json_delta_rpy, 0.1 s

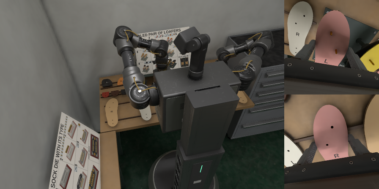R 383 -341 19, 0 0 -100, -3 -100 0, 84. L 397 64 147, 0 0 -100, 10 -99 0, 83. Base. Camera -607 326 1057, 71 -8 -70, -18 -98 -7

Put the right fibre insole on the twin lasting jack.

{"right": {"position": {"x": 0.6, "y": 0.7, "z": 8.8}, "grip": 0.67}, "left": {"position": {"x": 0.4, "y": -0.2, "z": -0.3}, "grip": 0.89}}
